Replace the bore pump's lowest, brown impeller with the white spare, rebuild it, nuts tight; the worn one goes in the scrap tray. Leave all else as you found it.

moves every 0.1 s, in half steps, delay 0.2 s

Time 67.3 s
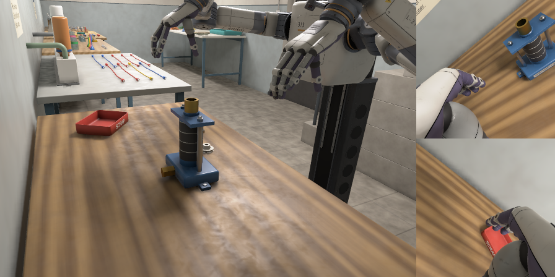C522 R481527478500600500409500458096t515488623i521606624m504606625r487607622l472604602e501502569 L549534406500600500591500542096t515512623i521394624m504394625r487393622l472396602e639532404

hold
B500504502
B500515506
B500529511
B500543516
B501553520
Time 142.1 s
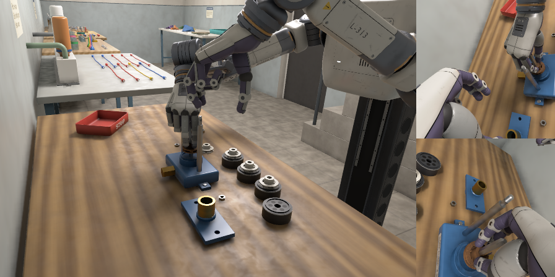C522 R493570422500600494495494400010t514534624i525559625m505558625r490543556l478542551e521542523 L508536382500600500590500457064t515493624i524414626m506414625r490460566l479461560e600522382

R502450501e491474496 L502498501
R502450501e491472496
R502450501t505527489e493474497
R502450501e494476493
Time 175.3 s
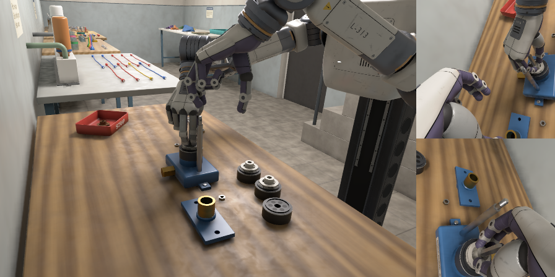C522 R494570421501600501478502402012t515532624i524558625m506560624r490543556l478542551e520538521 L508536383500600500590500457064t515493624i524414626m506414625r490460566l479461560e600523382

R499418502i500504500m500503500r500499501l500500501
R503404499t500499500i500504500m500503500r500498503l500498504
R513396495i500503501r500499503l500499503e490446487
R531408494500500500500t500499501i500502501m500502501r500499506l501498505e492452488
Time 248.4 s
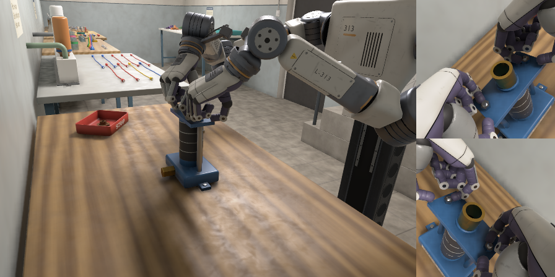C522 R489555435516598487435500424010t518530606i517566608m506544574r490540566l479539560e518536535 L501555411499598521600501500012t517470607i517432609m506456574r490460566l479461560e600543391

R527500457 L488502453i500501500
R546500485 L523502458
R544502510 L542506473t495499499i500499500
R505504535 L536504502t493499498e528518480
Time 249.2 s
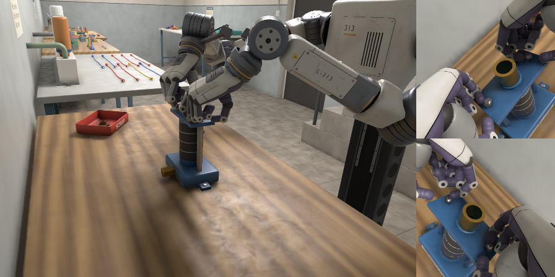C522 R489555434516598487435500424010t518529606i518566608m506544574r490540566l479539560e518536535 L501555409499598521600501501012t517470606i517431609m506456574r490460566l479461560e601543390

R525500458 L488500453i500501500
R547500483 L522500455
R548504510 L542504473t495499500
R507504534 L538504503
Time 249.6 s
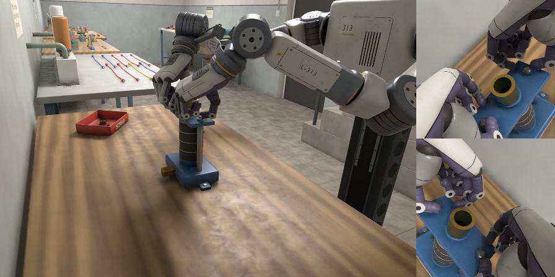C522 R487555431516598487435500424011t514528607i518565608m506544574r490540566l479539560e518535531 L496555410500598521600500499010t524471607i518436608m506456574r490460566l479461560e596540394

R473500536 L514500543
R454500515 L479500548
R456502490 L458502536i501505499
R493500466 L464502489
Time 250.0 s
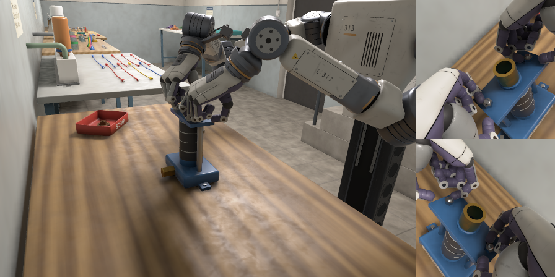C522 R489555434516598487435500424010t518530606i518566608m506544574r490540566l479539560e518537535 L502555409499598521600501501012t517470607i517431609m506456574r490460566l479461560e600543390

R527500457e500494474 L488502451
R547500483 L522500453
R544502510 L542504473
R505506535 L534508508
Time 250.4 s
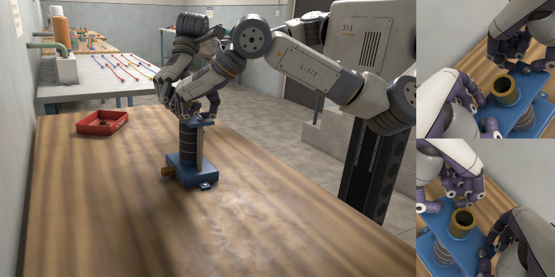C522 R488555431516598487435500424011t515528607i518565608m506544574r490540566l479539560e518535531 L496555410500598521600500499012t523473607i518436608m506456574r490460566l479461560e596540394

R473502538 L511502546
R456500516 L479500548i500500501
R450502494 L460502537i500504499
R487500470 L462502492i500504499
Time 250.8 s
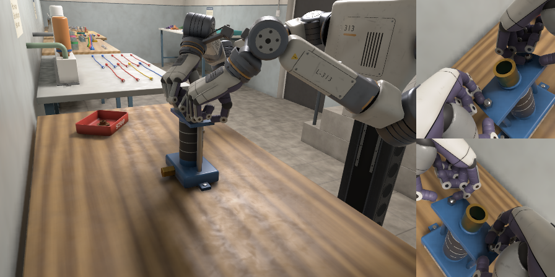C522 R490555433516598487436500423010t518530606i518565608m506544574r490540566l479539560e518536535 L502555409499598521600501501012t517471607i517431609m506456574r490460566l479461560e600543390

R525500458 L487502455t501499499r500499500
R547500483 L523502451t501500500i500500499
R549504508 L542504473t496499500i500499500
R513504532t505500500 L538504503
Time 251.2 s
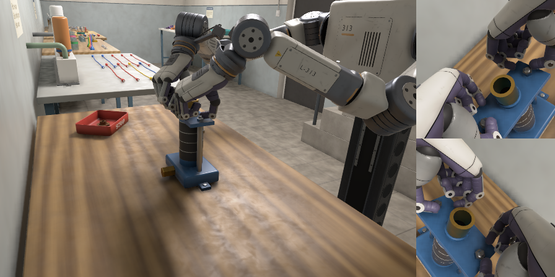C522 R487555432516598487434500425010t511530606i518564608m506544574r490540566l479539560e518535531 L496555411500598521600500499010t524471607i518436608m506456574r490460566l479461560e595540394

R475500537t501500500 L515500541t497500500
R454500515 L480500546t499500500
R451502492 L458502536i501505499
R488502467 L462502492i501505499
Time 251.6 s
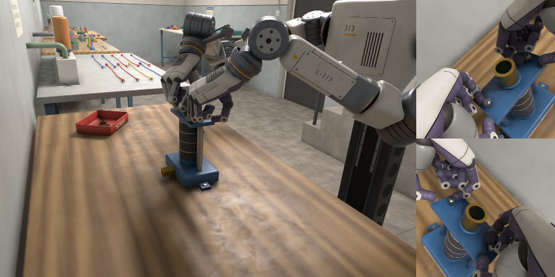C522 R490555434516598487436500424010t518530606i518566608m506544574r490540566l479539560e518537535 L502555409499598521600501501013t517471607i517430609m506456574r490460566l479461560e600543391

R525502456 L485502454t501500500i500502500
R540500474e501500494 L512502453i499500500
R536502492 L522504470t496498499i500499500
R514502504t507499500 L517506490t493497499e517508486
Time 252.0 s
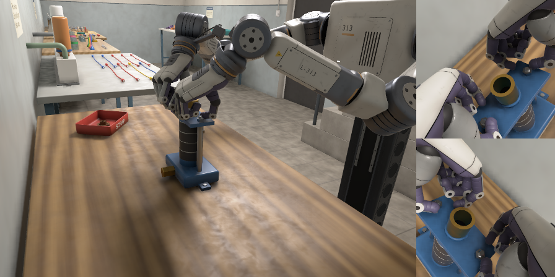C522 R487555432516598487434500425009t510530606i518564608m506544574r490540566l479539560e518536531 L496555410500598521600500499011t523472607i518436608m506456574r490460566l479461560e595540394

R488502517t502500500 L506502516
R484500517t500500501 L500500524t499500500
Rt499500500 Lt501500500
Lt501501500
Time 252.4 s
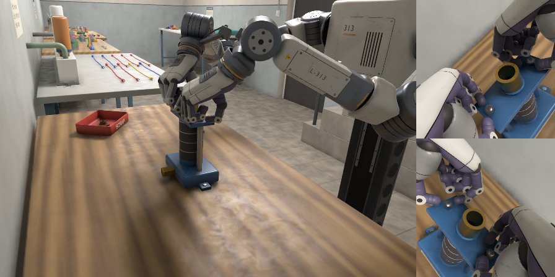C522 R489555432516598487435500424010t518529606i518564608m506544574r490540566l479539560e518536532 L499555409500598521600501500009t516470606i518435607m506456574r490460566l479461560e598541391

hold
R500500500
hold
hold
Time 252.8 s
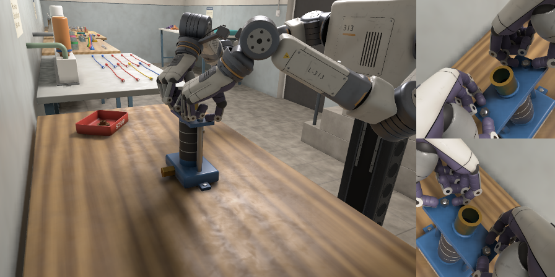C522 R488555432516598487435500424010t518529606i518564608m506544574r490540566l479539560e518536533 L499556410500598521600500499010t518470606i518435608m506456574r490460566l479461560e598541392

L500500500t500500501
R500500500
hold
R499500502
hold
Lt500501500
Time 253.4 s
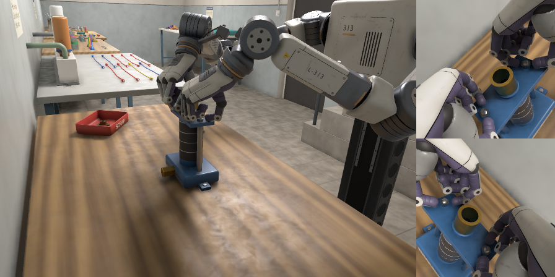C522 R488555433516598487435500424010t518529606i518564608m506544574r490540566l479539560e518536533 L499555410500598521600500499010t517470607i518435608m506456574r490460566l479461560e598541392

R500486500t500498500i500502500 L503486499501498498500
R500460500 L505462498501496498500
R501430503 L514448493501490492500
R502408512499502502500 L530456487505480485500
R502414536501506503500 L540472483506472476500
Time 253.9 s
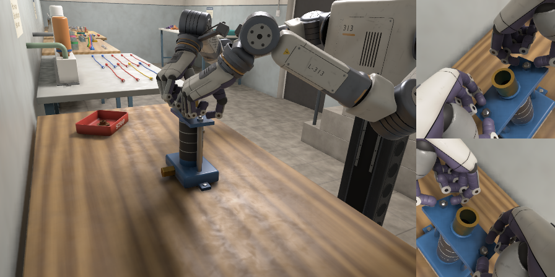C522 R488552433516598487435500424012t518528606i518566608m506544574r490540566l479539560e517534533 L499553410500598521600499501010t517471607i518435608m506456574r490460566l479461560e598540392

R501444572505512504500 L544482480507470475500
R502480601506516507500 L544484480507470475500t500499500
R504510613506518507500 L543486481507470475500
R505530609504518506500e514510608 L543484481507470475500
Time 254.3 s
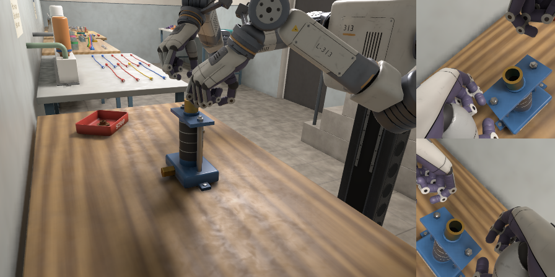C522 R489537440514598487432500427012t518528606i518566608m506544574r490540566l479539560e515528536 L507546407509596526598486516011t517471607i518435608m506456574r490460566l479461560e598536389

R506546603505516504500e521512607 L544486480507470475500
R504556597505516504500 L544488480507470475500e505478485
R502558597507516505500 L544488480505472474500e507468479
R504562597506516507500 L544488478506472472500e513464475
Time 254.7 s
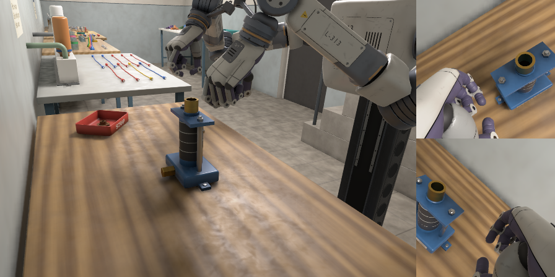C522 R489542461507599489423498436012t518528606i518566608m506544574r490540566l479539560e518530557 L516543403519592533588469535010t517470607i518435608m506456574r490460566l479461560e599533387

R504562596504516506500 L544488478507470473500e515466476
R504562596504516506500 L544488478507470475500e517468475
R502562597507516505500 L544486480507470475500e516470479
R504562597507516505500 L544488480507470475500e519466476
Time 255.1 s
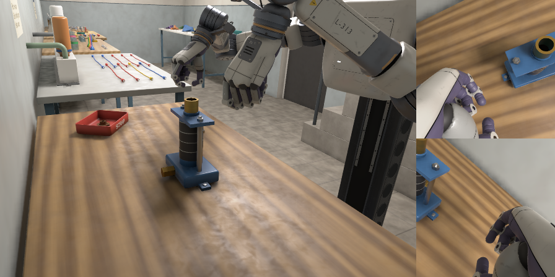C522 R490554481502600491417497445012t518528606i518566608m506544574r490540566l479539560e525531577 L525540399528586542572453550010t517470607i518435608m506456574r490460566l479461560e601527383

R504562597505516504500 L544486480507472475500e525456472
R503562593504514506500 L540490483505476478500e529448469
R503562589504514506500 L532490486505480483500e526458476
R503560569505512504500 L522494490503486488500e515468485
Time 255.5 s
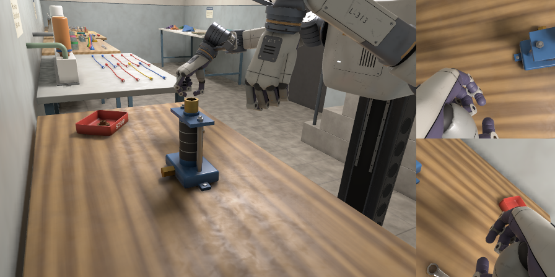C522 R490566500497600495411495454012t518528606i518566608m506544574r490540566l479539560e536527594 L534537396532579552552439560010t517470607i518435608m506456574r490460566l479461560e605520377

R501554542 L512498492503490493500e508478491
R500540515 L506500496502494496500
R498518504 L503500497501498498500
hold
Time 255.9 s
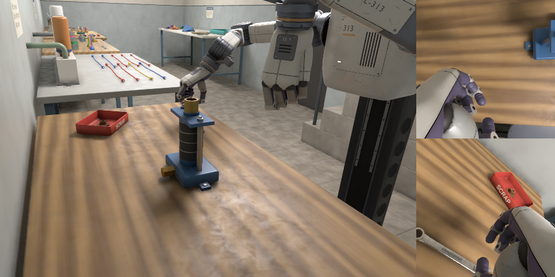C522 R491578514494600497408493461012t518528606i518566608m506544574r490540566l479539560e544520603 L539536394533575557539434564010t517470607i518435608m506456574r490460566l479461560e609514374

L500498500
hold
R500500500
hold
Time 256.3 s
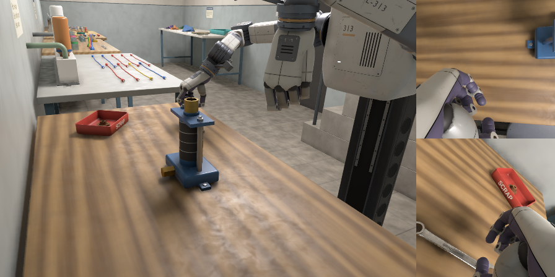C522 R490580514494600498408494461012t518528606i518566608m506544574r490540566l479539560e544520603 L539536394533574558538433564010t517470607i518435608m506456574r490460566l479461560e610513373

hold
R501500498
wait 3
R504516486499500502500
R507532473
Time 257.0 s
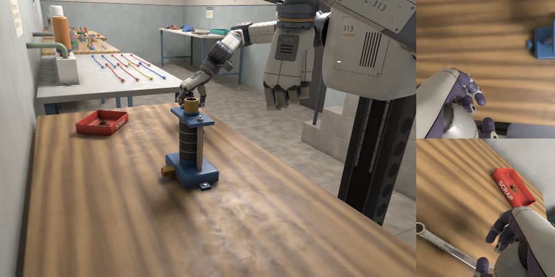C522 R490580514494600498408494461012t518528606i518566608m506544574r490540566l479539560e544520603 L539536394533574558538433564010t517470607i518435608m506456574r490460566l479461560e610513373

R507554475
R504562486
R502556494
R501540498
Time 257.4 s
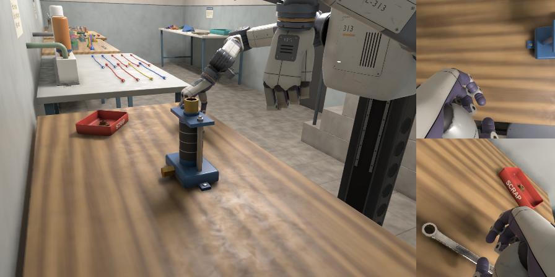C522 R491587510493600497408493461012t518528606i518566608m506544574r490540566l479539560e542525600 L539536394533574558538433564010t517470607i518435608m506456574r490460566l479461560e610513373

R500522500
hold
hold
R500504500t500499501
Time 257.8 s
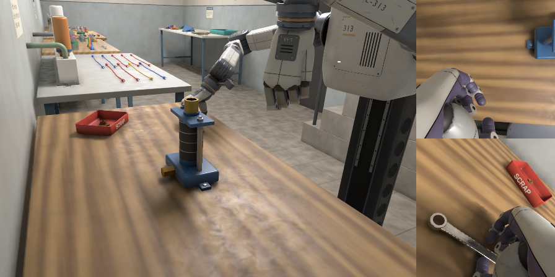C522 R492594510493600497408493461012t517528605i518566608m506544574r490540566l479539560e542529599 L539536394533574558538433564010t517470607i518435608m506456574r490460566l479461560e610513373

hold
Rt500504501i500495500
hold
Ri500495500
Ri501495500
Rt501502501i501495500
Rt500498501i500495500
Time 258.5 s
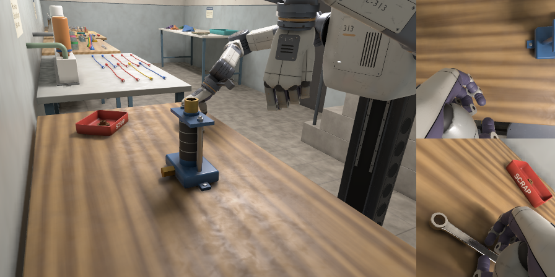C522 R492594510493600497408493461007t517531606i518562608m506544574r490540566l479539560e542529599 L539536394533574558538433564010t517470607i518435608m506456574r490460566l479461560e610513373

Rt500497501i500497500
Rt500501500i500499499r500500499l500500499
Rt501504499i501498498m500500497r500500497l500500497
Rl501500497
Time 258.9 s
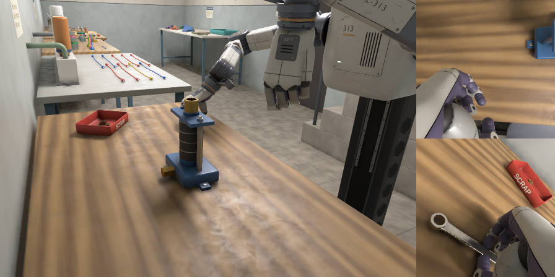C522 R492594510493600497408493461004t517531606i518557608m506544574r490540566l479539560e542529599 L539536394533574558538433564010t517470607i518435608m506456574r490460566l479461560e610513373

Rt500503499i500496498m500500497r500500497
Ri500496499m500500497r500500497l501501498
Rm500500497l500500498
Rm500500497r500500497l500500498
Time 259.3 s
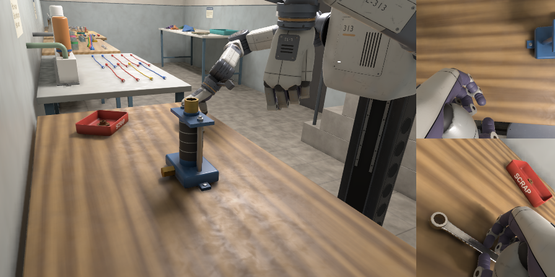C522 R492594510493600497408493461002t518534605i519557607m506544571r490540563l479539557e542529599 L539536394533574558538433564010t517470607i518435608m506456574r490460566l479461560e610513373

Rm500500497l500500498
hold
Rm500500497r500501498l500501498
hold
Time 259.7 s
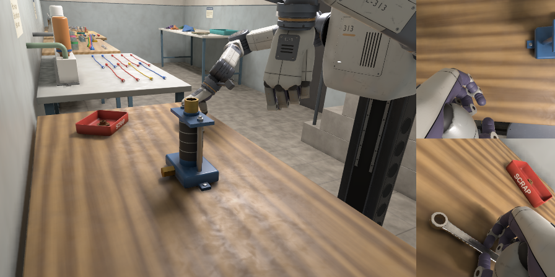C522 R492594510493600497408492461002t518534605i518557608m507544566r490540559l479540554e542529599 L539536394533574558538433564010t517470607i518435608m506456574r490460566l479461560e610513373

Lt500503504i499497505m500500505
Rr499502499l500501500 Lt500513513i499484515m499497521
Lt501528517i501470517m498476542
Lt500534512i504466509m500452543
Lt500527503i505481502m501444526
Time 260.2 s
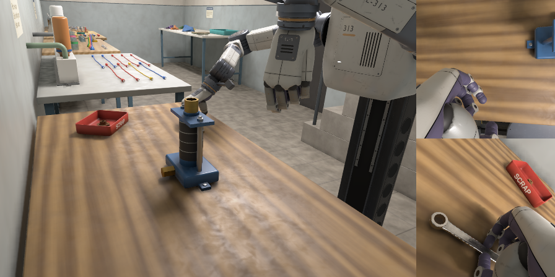C522 R492594510493600497408492461002t518534605i518557608m507544564r490542557l478541552e542529599 L539536394533574558538433564025t518479616i516424620m506455590r490460566l479461560e610513373

Lt497514499i505494500
Li503497499m501482500
Lt498502499i502497499
R500500500 Lt499494501i501503500m500506500
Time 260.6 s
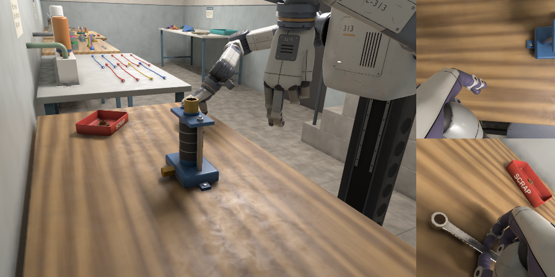C522 R492594510493600497408492461002t518534605i518557608m507544564r490543557l478542552e542529599 L539536394533574558538433564096t516511623i522398626m506397626r490460566l479461560e610513373

R501480498 L501504503505494498500t500484501i501511500m500511500
R502454490501494498500 L503508508512488498500t500484501m500511500e515502491
R511424470501482498500 L507514514519480497500t500488500i500506499m500511500e522498485
R520410450502468496500 L512514518525476498500t500488500i500508499m500512500e533496479
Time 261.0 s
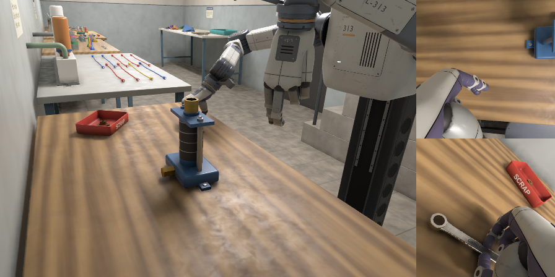C522 R492592510494600497408493461002t518534606i518557608m507544564r490543557l478542552e542529599 L539536394532573560536432563081t515500625i524406627m506403626r490460566l479461560e610513373

R526412439502460496500 L513518521528472497500t500487500i500511500m500512500e538498477
R526422435503458497500 L511520520529470497500t500488500i500510500m500512500e543508477
R529432434503458497500 L511520520529470497500t500490500i500512500m500512500
R527436433502456496500 L513518521529470497500t500492500i500512500m500512500
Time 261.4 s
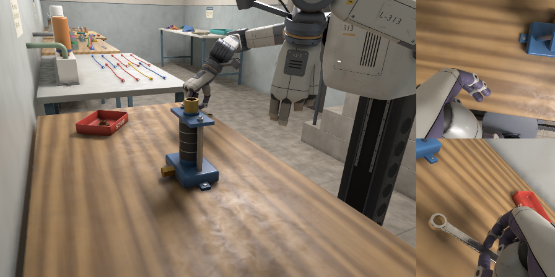C522 R496576500496600497419495442002t518534606i518557608m507544564r490543557l478542552e539526597 L541539399522561576525421556052t515485625i524417626m506418626r490460566l479461560e615513370

R526442435502456496500 L512518523529470497500t500498500i500506500m500506500
R526444435501458498500 L512518523529470497500t500497500i500505500m500504500
R527452433503458499500 L513520525529470497500t500498499i500503499m500502499
R529460434503458499500 L513520525529470497500t500493499i499505499m500504499r500500498l500500498
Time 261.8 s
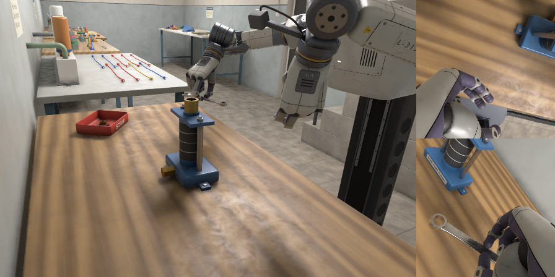C522 R501563487498600498439498421002t518534606i518557608m507544564r490543557l478542552e533529589 L542542404505544589513411543033t515477625i524429626m506430626r490460566l479461560e623519366

R529470434500458500500 L511520529529470497500t500498500i500502500m500502500r499500500l501500500
R528476436500458500500 L511520531529470497500t500496499i500503500m500503499r500500499l500500499e544546495
R526480435500458500500 L511520535529472497500t500502500i500499500m500498500r500500501l500500501
R526482435501458498500 L509520541528472497500i500498500r500500501
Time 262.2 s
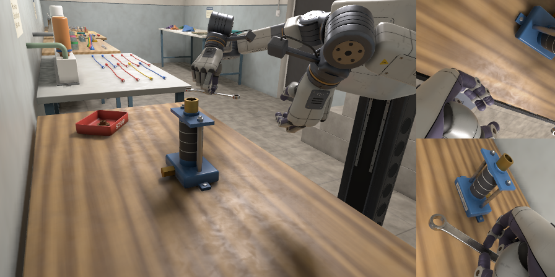C522 R507556474499600499464499407002t518534606i518557608m507544564r490543557l478542552e526531577 L544545409487526596504404526024t515473624i524433625m506433625r490460565l479461559e631527364

R527484431501458498500e474500428 L500518556525474498500
R531486428500458500500 L490516570520480498500
R532486420500458500500 L486512568512488498500
R535490413500458500500 L485508555504496500500
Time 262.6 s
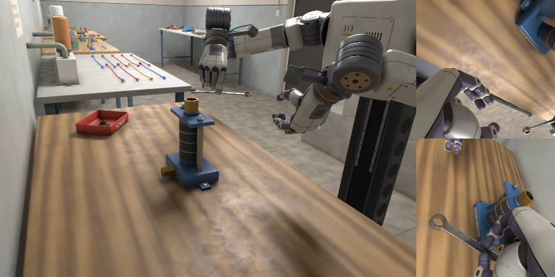C522 R512552461500600500493500400002t518534606i518557608m507544564r490543557l478542552e520533563 L544548419469509595499400509027t515474624i524432625m506432625r490460566l478461560e639535364

R539494406500460500500 L490502528
R542498403500464500500
R535498419499472502500 L500500500
R525498443499480502500t499501499i501495497
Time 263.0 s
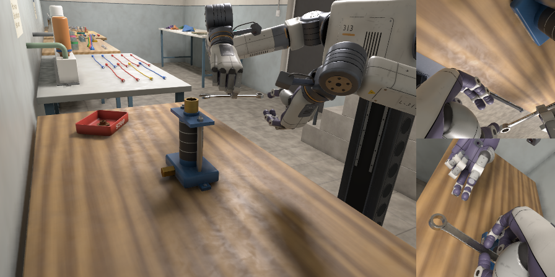C522 R519551443500600500521500402002t518534606i518557608m507544564r490543557l478542552e517533544 L541549428466506594498400505027t515474624i524432625m506432625r490460566l478461560e637538366

R512500472
hold
R500500500498500499500
hold
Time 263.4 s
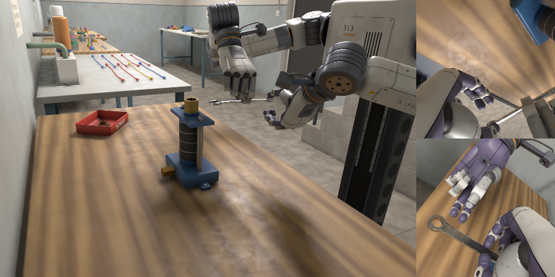C522 R524551433499600500533500405002t517534606i518557608m507544564r490543557l478542552e517533530 L541549428466506594499400505027t515474624i524432625m506432625r490460566l478461560e637538366

hold
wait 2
L501500498
hold
hold
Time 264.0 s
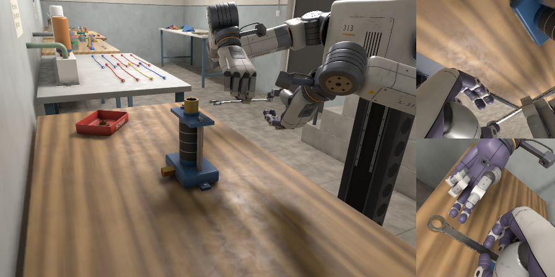C522 R524551433499600499533500406002t517534606i518557608m507544564r490543557l478542552e517533531 L541549428466506594499400505027t515474624i524432625m506432625r490460566l478461560e637538366

hold
L492502523499494502500
L485502546498490504500
L480502557
